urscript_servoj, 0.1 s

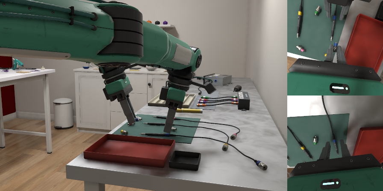R joints 85 -5 -99 31 -73 85 -108, 743 32 33, -17 13 -98, -61 -79 0, 30. L joints 83 34 -92 99 -108 66 -149, 649 85 58, 30 -23 -93, -61 -79 0, 11. Torso joints 630. Camera 250 -693 284, 48 86 -18, 87 -49 0
servoj([1.4891, -0.0853, -1.7320, 0.5443, -1.2751, 1.4830, -1.8816]) # right
rq_move(186) # right
servoj([1.4450, 0.5928, -1.5973, 1.7268, -1.8862, 1.1577, -2.6079]) # left
rq_move(229) # left
set_torso([0.630])

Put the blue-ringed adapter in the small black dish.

servoj([1.5336, 0.0075, -1.7201, 0.6671, -1.2676, 1.5047, -1.8497]) # right
servoj([1.4513, 0.5340, -1.5945, 1.7010, -1.8914, 1.1734, -2.5754]) # left
rq_move(255) # left
